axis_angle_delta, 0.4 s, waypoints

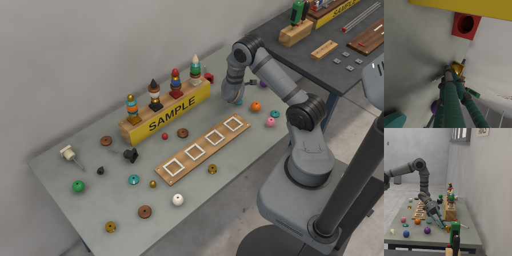R 564 -398 871, 38 -76 -53, 89 14 43, 19. Base. Camera -16 763 2027, 38 -53 -76, -82 -58 0

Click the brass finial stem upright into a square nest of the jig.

position: 0.1 0.1 -0.4; rotation: 0.63 0.23 0.74 1.1; gripper: 1.3
base: 0.0 0.0 0.0
